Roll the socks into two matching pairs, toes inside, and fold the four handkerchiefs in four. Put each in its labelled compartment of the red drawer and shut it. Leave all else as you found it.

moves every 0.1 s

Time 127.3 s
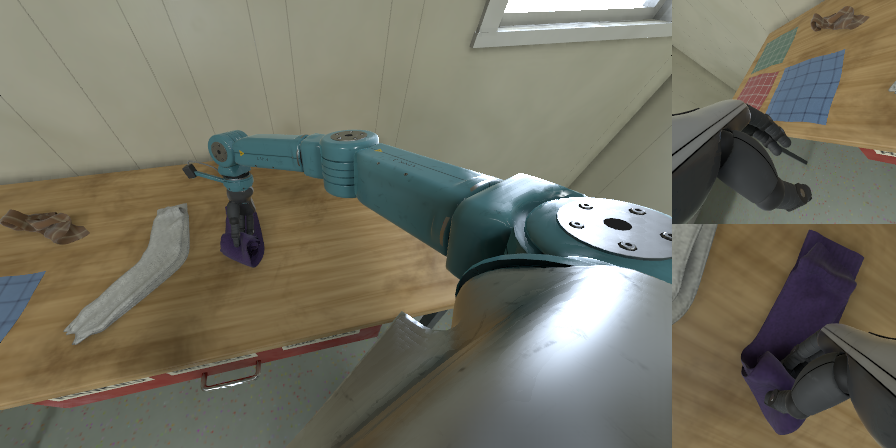C548 R438618344499559419501581559011t516535625i521561626m505560626e503557336 L353591242500600500588500453050t515486624i521421625m504421625e386540158 E455548

R503500501 B501501502
R506500503500501500500 B502502504
R509500503 B503503505
R513500504500501500500 B504504507
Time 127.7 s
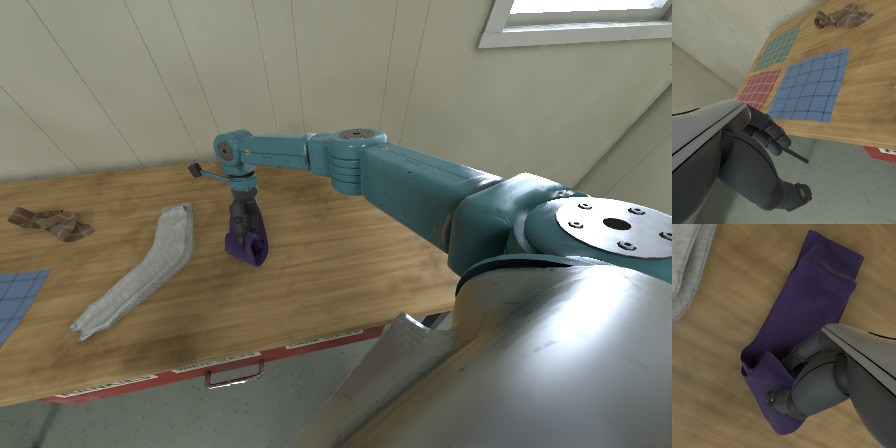C548 R441619345498559419501581559011t516535625i521561626m505560626e507557338 L353591242500600500588500453050t515486624i521421625m504421625e386540158 E455548

R516500505500502500500 B504505509
R518500506500502500500 B505506510
R521500506500502500500 B506507512
R524500507500503500500 B507508514
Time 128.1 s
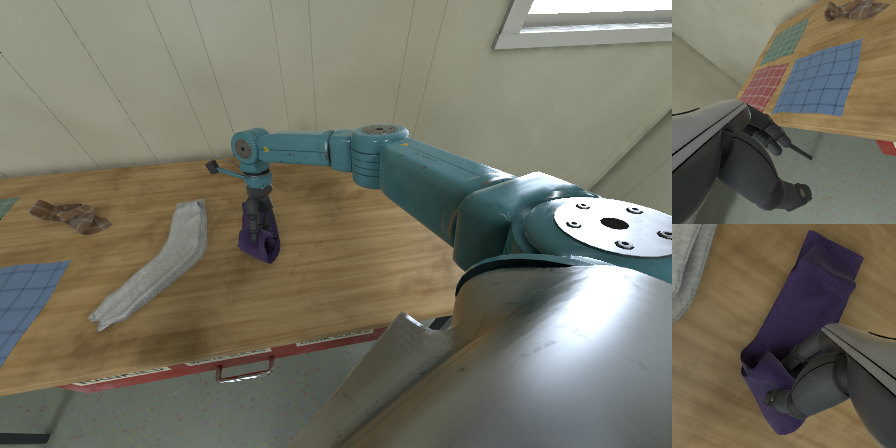C548 R449619347496559419503581559011t516535625i521561626m505560626e517557342 L353591242500600500588500453050t515486624i521421625m504421625e386540158 E455548

R527500508500503500500 B508509515
R529500508499503500500 B509510516
R531500508499504500500 B509510517
R533500507500504500500 B509511518
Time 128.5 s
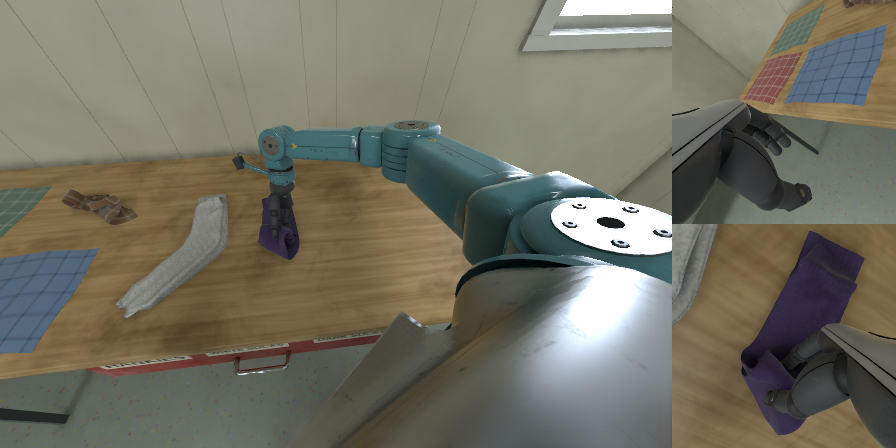C548 R462619351491559420506581558011t516535625i521561626m505560626e531557345 L353591242500600500588500453050t515486624i521421625m504421625e386540159 E455548

R535500507500504500500 B510511519
R536500507500504500500 B510512520
R536500507499504500500 B510512521
R538500506499504500500 B511512521
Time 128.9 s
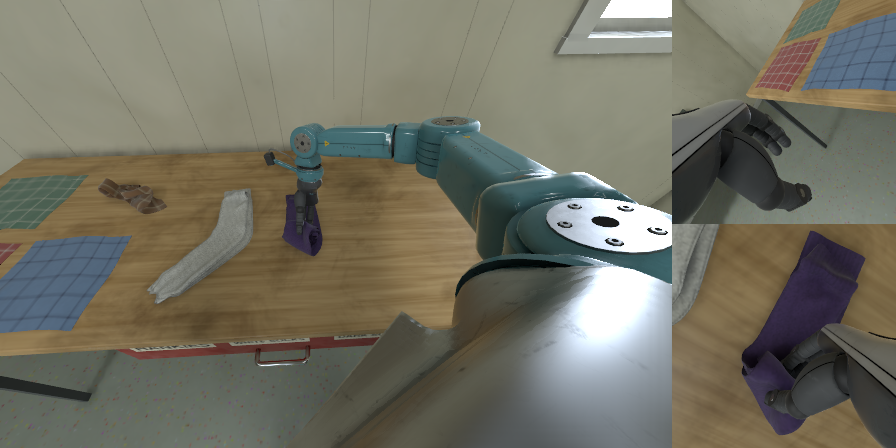C548 R477619353486559420510581558011t516535625i521561626m505560626e547556346 L353591242500600500588500453050t515486624i521421625m504421625e386540159 E455548

R538500506500504500500 B511512521
R538500506500504499500 B511512520
R537500505500504499500 B510512520
R537500504500504500500 B510512520
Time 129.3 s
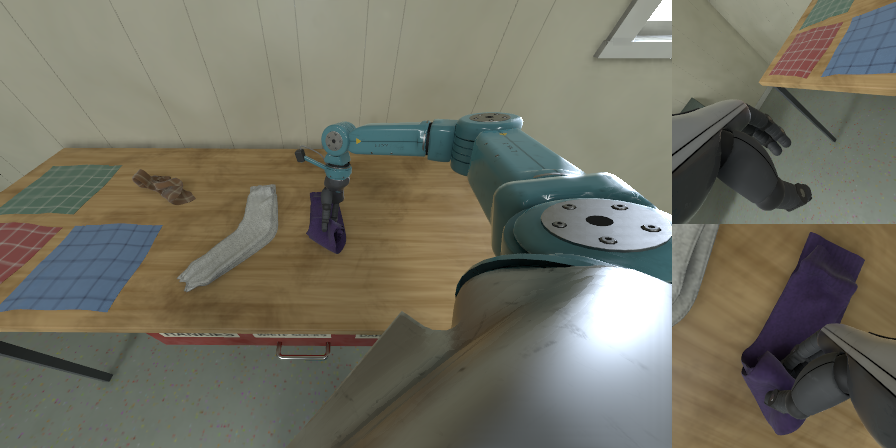C548 R493619356481559422514581557011t516535625i521561626m505560626e562554344 L353591242500600500588500453050t515486624i521421625m504421625e386540159 E455548

R536500503499504500500 B510512520
R535500503499504500500 B510511519
R533500502500503500500 B509510518
R531500501500503500500 B509510517
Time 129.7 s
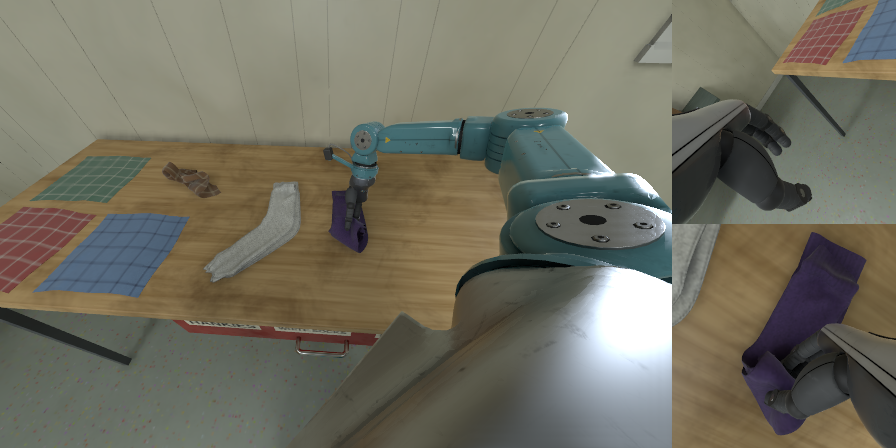C548 R507619357477559422517581556011t516535625i521561626m505560626e574550340 L353591242500600500588500453050t515486624i521421625m504421625e386540159 E455548

R529500501500503500500 B508509516
R527500501500503500500 B507508514
R524500501500503500500 B507508513
R522500500 B506507511
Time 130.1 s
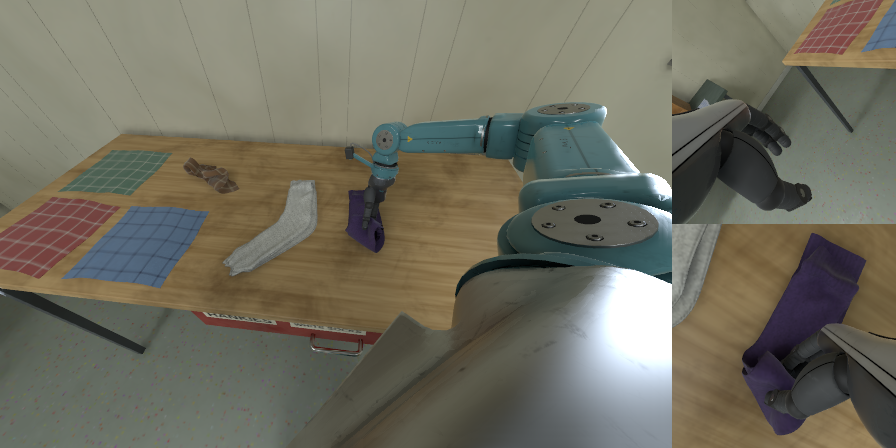C548 R518619357473559424519581556011t516535625i521561626m505560626e581547337 L353591242500600500588500453050t515486624i521421625m504421625e386540158 E455548

R518500500500502500500 B505506510
R515500500500502500500 B504505508
R512500500 B504504507
R509500500 B503502505
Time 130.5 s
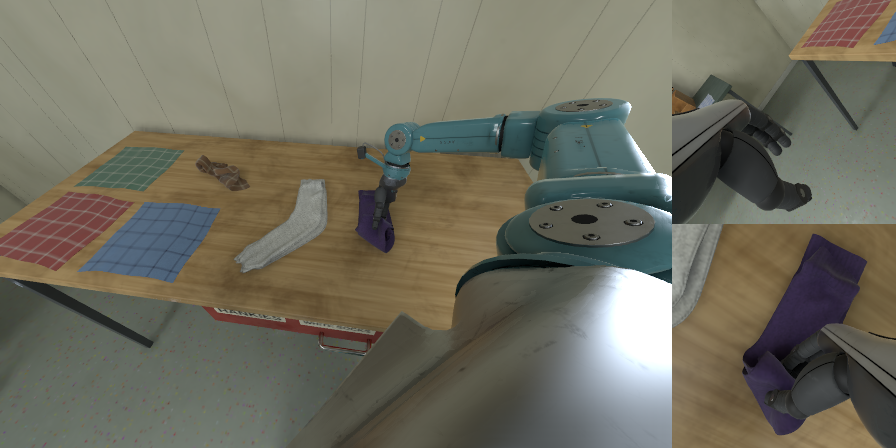C548 R524619357472559424520581555011t516535625i521561626m505560626e585545334 L353591242500600500588500453050t515486624i521421625m504421625e386540158 E455548

R505500500500501500500
hold
hold
R500500500
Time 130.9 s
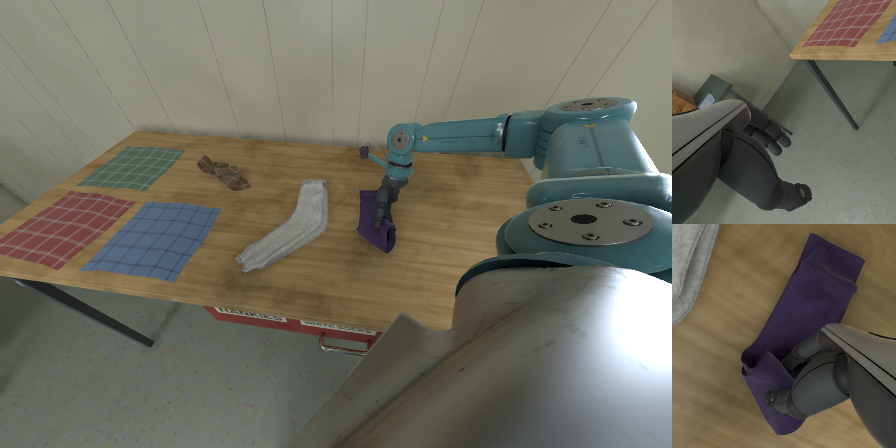C548 R525619357471559424521581555011t516535625i521561626m505560626e586544334 L353591242500600500588500453050t515486624i521421625m504421625e386540158 E455548

hold
hold
hold
R500501501497498501500
R500501502494496501500
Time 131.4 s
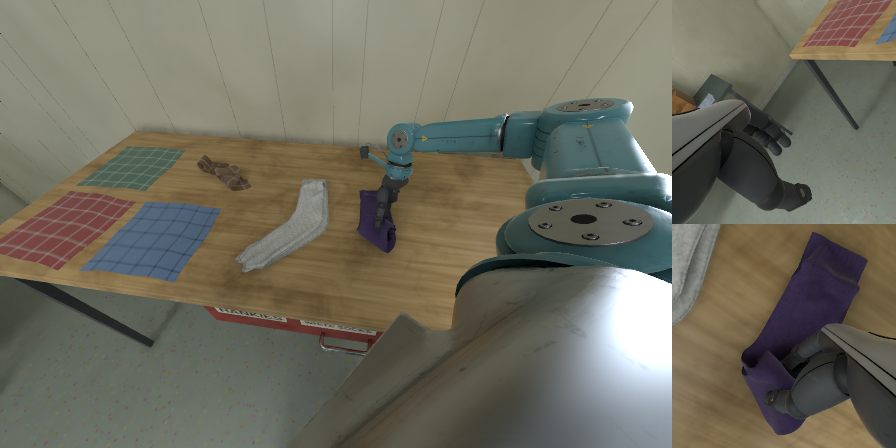C548 R525619357472556422519583553011t516535625i521561626m505560626e585545334 L353591242500600500588500453050t515486624i521421625m504421625e386540158 E455548

R500501502492494502500
R500501502492494503500
R500502503491493503500
R500502503491493502500
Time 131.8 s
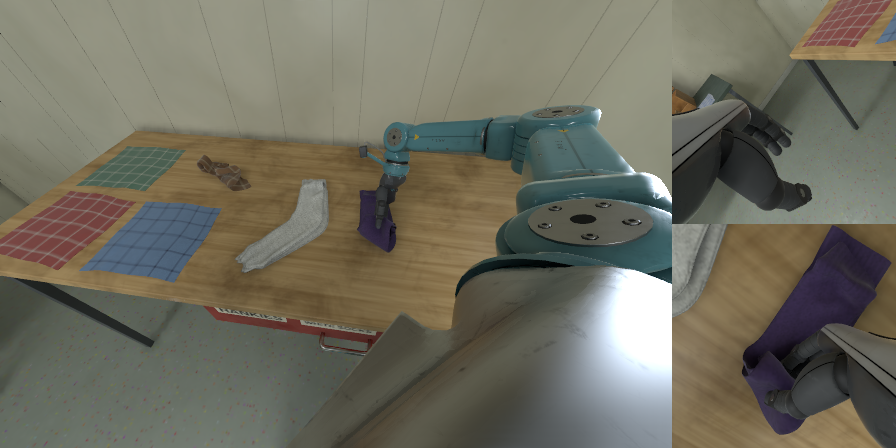C548 R526619358478545413511589544011t516535625i521561626m505560626e580548337 L353591242500600500588500453050t515486624i521421625m504421625e386540158 E455548

R500502502492494502500
R501501502494495502500
R500501501496497501500
hold
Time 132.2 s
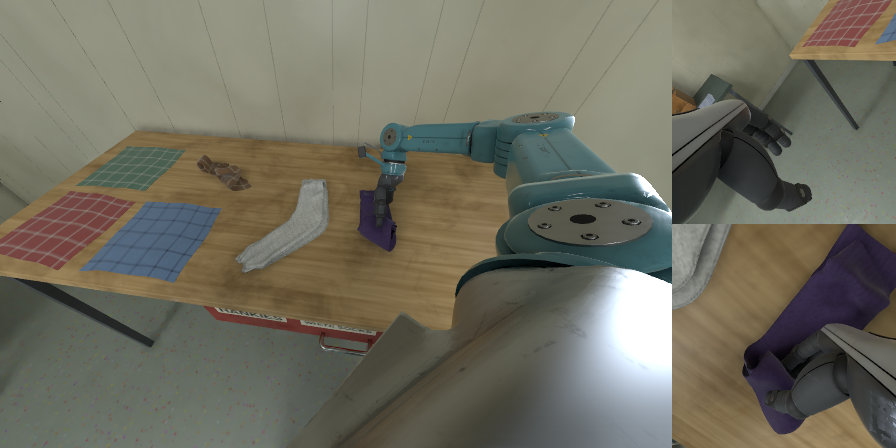C548 R526619358482537409507593537011t516535625i521561626m505560625e575551339 L353591242500600500588500453050t515486624i521421625m504421625e386540158 E455548

hold
hold
R501500501503500499500t499502500
R501499502506500499500t499500500i500499500m500501500
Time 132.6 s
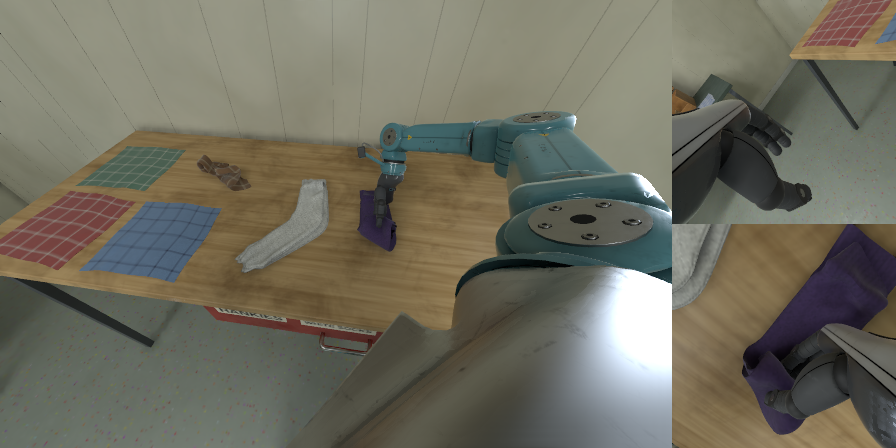C548 R526619358483540410508592540011t516534625i521561626m505560625e575551339 L353591242500600500588500453050t515486624i521421625m504421625e386540158 E455548

R500499502508500499500t499497500i500501500m500503500
R500499503508500499500m500502500
R501499503509500498500t500496499i500503499m500503499
R501499503509500498500i500501500m500501500
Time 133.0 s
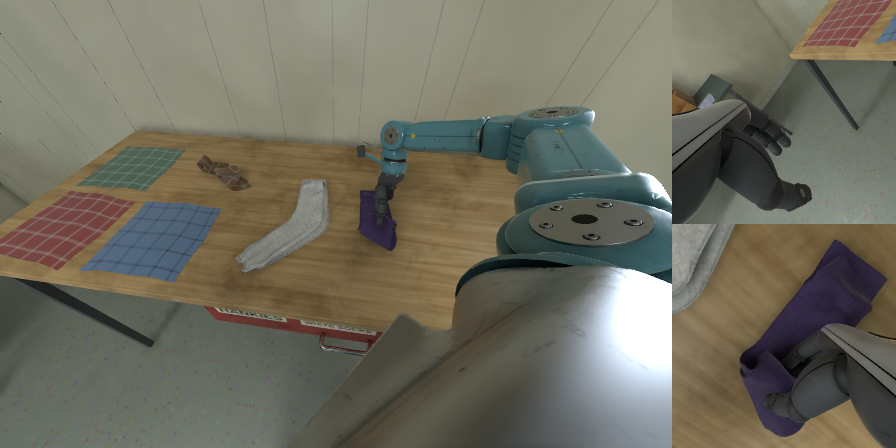C548 R526619360484552416510586551018t515531624i521563625m504563625e579549338 L353591242500600500588500453050t515486624i521421625m504421625e386540158 E455548

R501499503510500498500t500497500i500503500m500503500
R500499503511500498500t500497500i500503500m500503500
R500499504511500498500
R500499504511500498500t500498500i500502500m500502500
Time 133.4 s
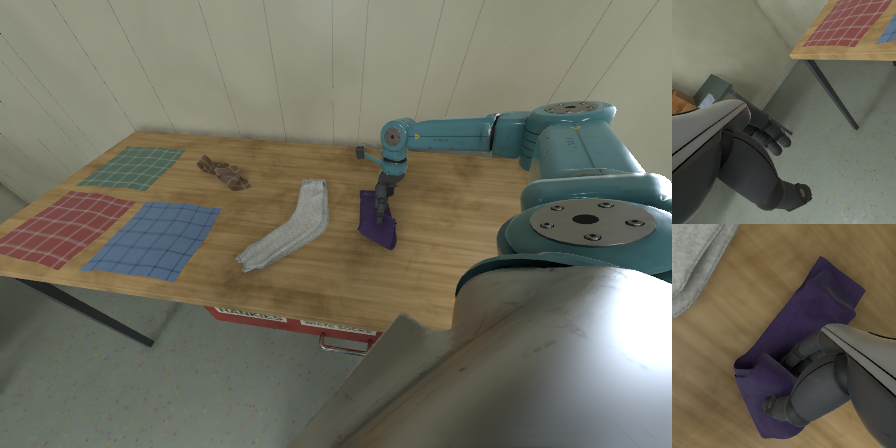C548 R527619362486565425512576564024t515527624i521566625m504566625e582546336 L353591242500600500588500453050t515486624i521421625m504421625e386540158 E455548

R501499504512500498500t500498500i500502500
R501499503512500498500t500497500i500503500m500503500
R501500503512500498500i500502500
R501500504512500498500t500497500i500502500m500503500
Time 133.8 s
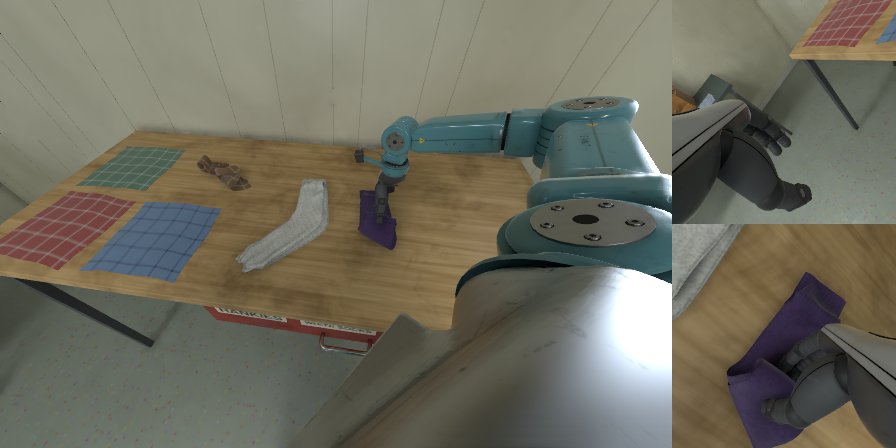C548 R527620364488578438514563576029t515525624i521569625m504569625e585544334 L353591242500600500588500453050t515486624i521421625m504421625e386540158 E455548

R501500505512500498500
R501500505512500498500t500497500i500503500m500502500
R501501504512500498500t500498500i500502500
R501501505512500498500t500498500i500503500m500502500
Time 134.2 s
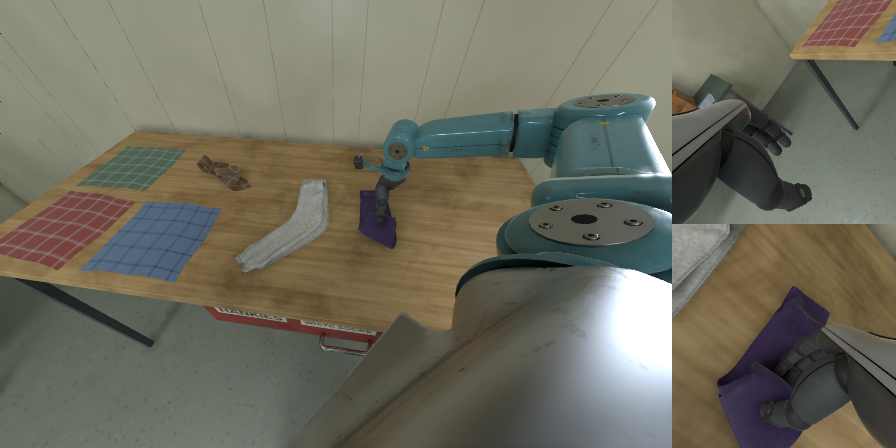C548 R527620366491588453516548586035t515522624i521572625m504571625e588542332 L353591242500600500588500453050t515486624i521421625m504421625e386540158 E455548

R501500504512500498500
R500500504511500498500t500498500i500502500m500503500
R500500503511500498500
R500500502511500498500t500497500i500502500m500502500
